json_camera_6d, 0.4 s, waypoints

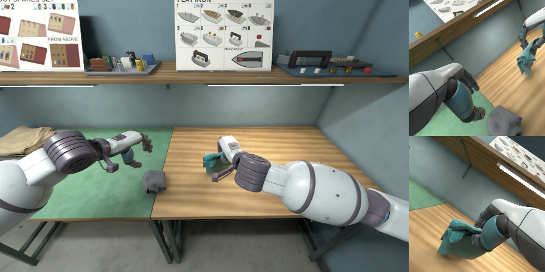R 81 81 667, -7 39 92, -12 -92 38, 9, tips 23 46 152, 30 76 155, 6 75 155. L -245 80 613, 11 58 81, -32 79 -52, 50, tips 21 -23 153, 29 -93 155, 6 -93 155. Base. Head 0 37. Camera 1403, 0 -80 -60
{"right": {"position": [0.081, 0.081, 0.667], "rotation": [-0.990, 0.089, -0.109, -0.125, -0.915, 0.384], "gripper": 0.009, "thumb": [0.023, 0.046, 0.152], "index": [0.030, 0.076, 0.155], "middle": [0.006, 0.075, 0.155]}, "left": {"position": [-0.245, 0.080, 0.613], "rotation": [0.943, 0.201, -0.266, -0.317, 0.791, -0.523], "gripper": 0.050, "thumb": [0.021, -0.023, 0.153], "index": [0.029, -0.093, 0.155], "middle": [0.006, -0.093, 0.155]}, "base": [0.000, 0.000, 0.000], "head": [0.000, 0.648]}

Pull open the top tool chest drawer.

{"right": {"position": [0.110, 0.068, 0.621], "rotation": [-0.985, 0.108, -0.137, -0.153, -0.909, 0.387], "gripper": 0.000, "thumb": [0.025, 0.067, 0.144], "index": [0.029, 0.058, 0.148], "middle": [0.006, 0.066, 0.151]}, "left": {"position": [-0.238, 0.068, 0.593], "rotation": [0.951, 0.190, -0.244, -0.288, 0.833, -0.473], "gripper": 0.049, "thumb": [0.021, -0.023, 0.153], "index": [0.030, -0.093, 0.155], "middle": [0.006, -0.093, 0.155]}, "base": [0.000, 0.000, 0.000], "head": [0.000, 0.648]}
